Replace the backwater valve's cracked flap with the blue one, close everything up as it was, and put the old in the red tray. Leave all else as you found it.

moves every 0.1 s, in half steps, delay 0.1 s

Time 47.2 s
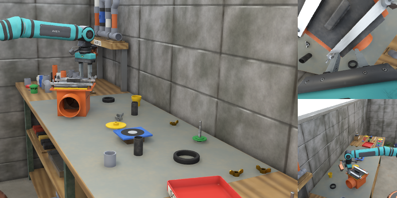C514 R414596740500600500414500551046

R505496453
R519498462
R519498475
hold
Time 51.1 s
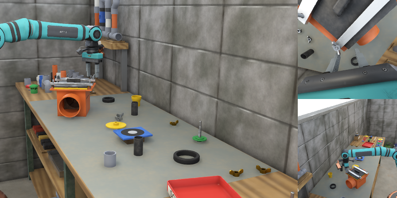C514 R422596745500600500414500551046

R449496476
R457496460
R469496447
R481496443
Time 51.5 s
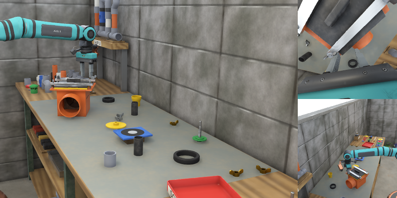C514 R415595740500600500414500551046

R501496446
R518498453
R535498465
R543496479
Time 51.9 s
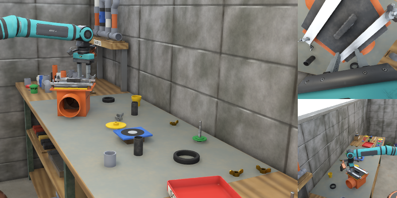C514 R417595732500600500414500551045

R546496501
R546496520
R540498539
R530498548
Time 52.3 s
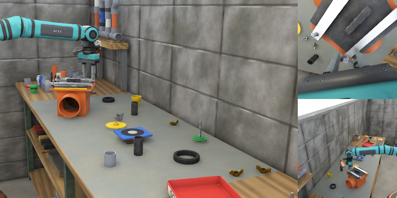C514 R424595735500600500414500551046

R512498553
R495496551
R478496541
R464496532
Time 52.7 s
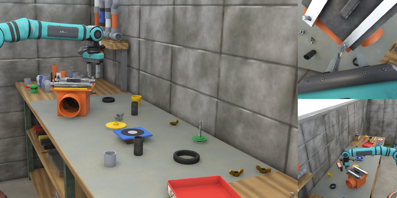C514 R425595743500600500414500551046

R453496514
R449496495
R450496475
R457496460
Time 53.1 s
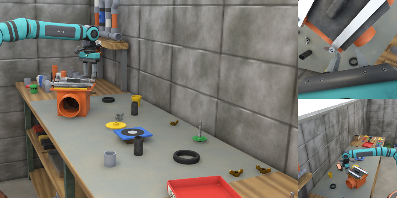C514 R418595744500600500414500551046

R469496447
R481496443
R501496446
R520496454
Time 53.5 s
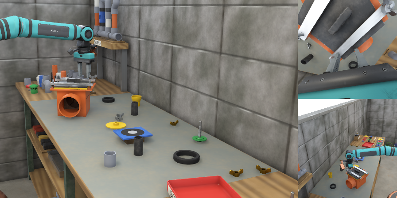C514 R414595737500600500414500551045

R534498467
R543496479
R546496501
R546498520
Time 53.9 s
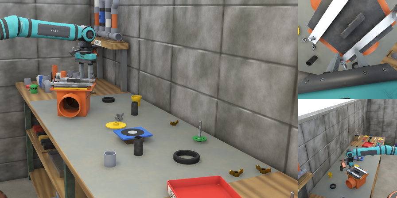C514 R420595732500600500414500551046

R538498538
R528498548
R509496549
R495496540
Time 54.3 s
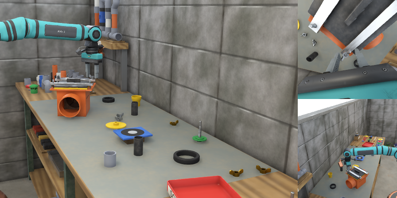C514 R426595739500600500414500551046

R492500497
R498502455
R503500446
R501500465500500500460
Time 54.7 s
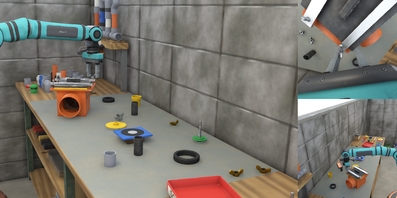C514 R426596736500600500414500551046

R499498489500500500460
R499498497500500500460
R499496497500500500475
hold
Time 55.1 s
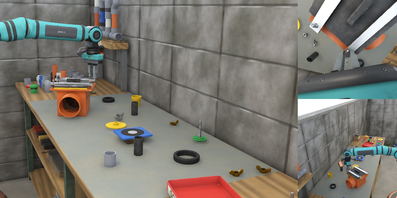C514 R426596735500600500414500551018

hold
R499496497500496500500
R499492497500480500500
R499488497500466500500
R499488497500468500500
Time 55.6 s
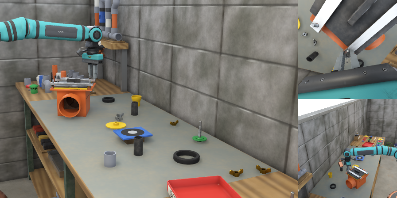C514 R426595735500600500411500546018

hold
hold
R498496499
hold
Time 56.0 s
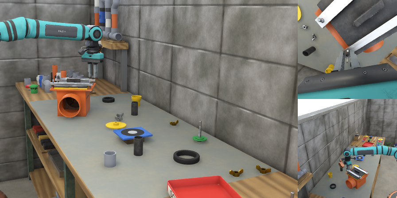C514 R426595735499600500406500535018

hold
hold
R501474496501498498500
R513454492
R550446477501494498500
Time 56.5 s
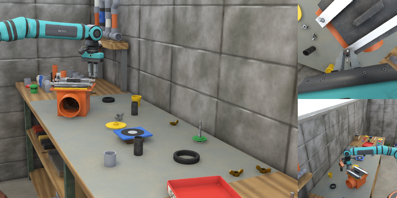C514 R427592735500600500406500535018

R591458461500492500500
R627482448500490500500
R642508442499488502500
R632550445500488500500
